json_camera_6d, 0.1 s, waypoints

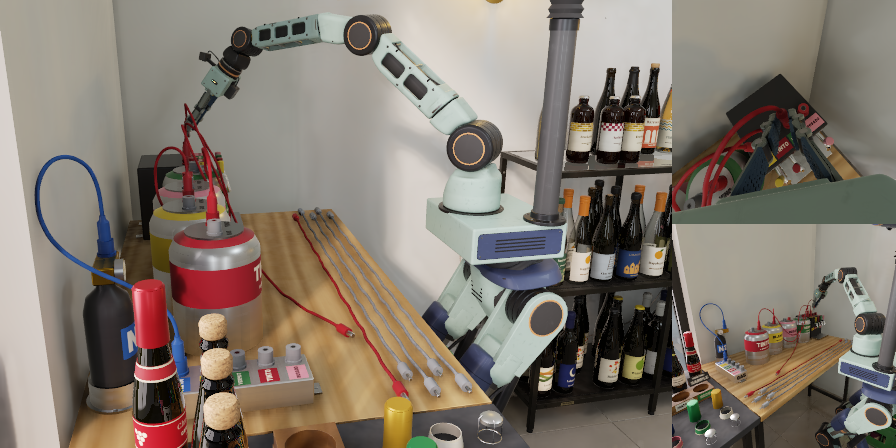R -401 -280 1775, -61 70 37, 21 -31 93, 16. Base. Camera 551, 0 -96 -29
{"arm": {"position": [-0.401, -0.280, 1.775], "rotation": [-0.766, -0.641, -0.042, 0.211, -0.312, 0.927], "gripper": 0.016}, "base": [0.000, 0.000, 0.000]}

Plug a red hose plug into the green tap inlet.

{"arm": {"position": [-0.407, -0.271, 1.780], "rotation": [-0.741, -0.671, -0.025, 0.228, -0.287, 0.930], "gripper": 0.000}, "base": [0.000, 0.000, 0.000]}
